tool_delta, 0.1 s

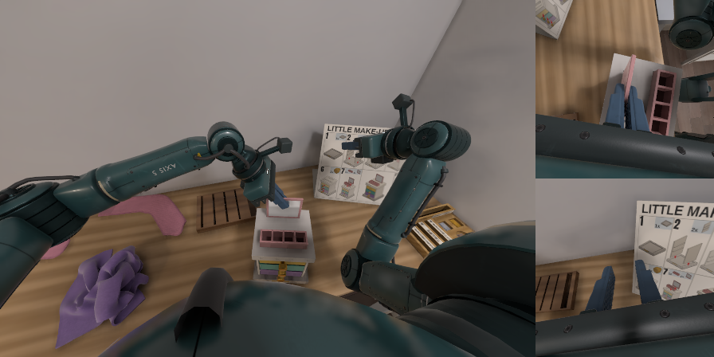R 239 283 432, -28 55 79, 94 0 33, 29. L 39 351 279, 56 83 -2, -5 1 -100, 4. Base. Head -15 44. Camera 588, 0 69 72, 100 0 0

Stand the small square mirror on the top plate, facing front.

R500500500 L500500500500500500496 B500500500 E501500
